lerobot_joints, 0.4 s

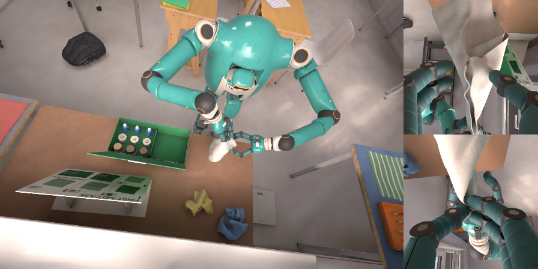R joints 71 50 -32 107 94 -83 -111, 467 -53 327, 4 60 -80, -100 7 1, 0, tips 0 -9 146, 12 4 147, -12 4 147. L joints 67 56 -57 103 -64 42 38, 464 -2 239, 0 -87 -50, 100 0 0, 46, tips 0 32 145, 12 -31 146, -12 -31 146. Torso joints 460. Base. Camera 839 -263 1028, -45 12 -89, -11 98 18
{"right_j1.pos": 70.8, "right_j2.pos": 50.5, "right_j3.pos": -31.9, "right_j4.pos": 107.1, "right_j5.pos": 94.3, "right_j6.pos": -83.0, "right_j7.pos": -111.3, "right_grip.pos": 0, "right_thumb_x.pos": 0.0, "right_thumb_y.pos": -9.0, "right_thumb_z.pos": 146.5, "right_index_x.pos": 11.5, "right_index_y.pos": 4.1, "right_index_z.pos": 147.5, "right_middle_x.pos": -11.5, "right_middle_y.pos": 4.0, "right_middle_z.pos": 147.5, "left_j1.pos": 67.4, "left_j2.pos": 55.6, "left_j3.pos": -57.3, "left_j4.pos": 102.7, "left_j5.pos": -63.6, "left_j6.pos": 42.1, "left_j7.pos": 37.8, "left_grip.pos": 36, "left_thumb_x.pos": 0.0, "left_thumb_y.pos": 32.1, "left_thumb_z.pos": 145.4, "left_index_x.pos": 11.5, "left_index_y.pos": -30.8, "left_index_z.pos": 146.2, "left_middle_x.pos": -11.5, "left_middle_y.pos": -30.7, "left_middle_z.pos": 146.3, "t1.pos": 459.6, "forward.pos": 0.0, "left.pos": 0.0, "turn_left.pos": 0.0}

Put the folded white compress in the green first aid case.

{"right_j1.pos": 70.8, "right_j2.pos": 50.5, "right_j3.pos": -31.9, "right_j4.pos": 107.1, "right_j5.pos": 94.3, "right_j6.pos": -83.0, "right_j7.pos": -111.3, "right_grip.pos": 0, "right_thumb_x.pos": 0.0, "right_thumb_y.pos": 1.5, "right_thumb_z.pos": 141.8, "right_index_x.pos": 11.5, "right_index_y.pos": -3.9, "right_index_z.pos": 144.1, "right_middle_x.pos": -11.5, "right_middle_y.pos": -4.9, "right_middle_z.pos": 143.9, "left_j1.pos": 67.1, "left_j2.pos": 56.0, "left_j3.pos": -57.0, "left_j4.pos": 102.8, "left_j5.pos": -63.2, "left_j6.pos": 42.3, "left_j7.pos": 37.5, "left_grip.pos": 28, "left_thumb_x.pos": 0.0, "left_thumb_y.pos": 27.1, "left_thumb_z.pos": 145.4, "left_index_x.pos": 11.5, "left_index_y.pos": -26.8, "left_index_z.pos": 146.2, "left_middle_x.pos": -11.5, "left_middle_y.pos": -26.7, "left_middle_z.pos": 146.3, "t1.pos": 459.6, "forward.pos": 0.0, "left.pos": 0.0, "turn_left.pos": 0.0}
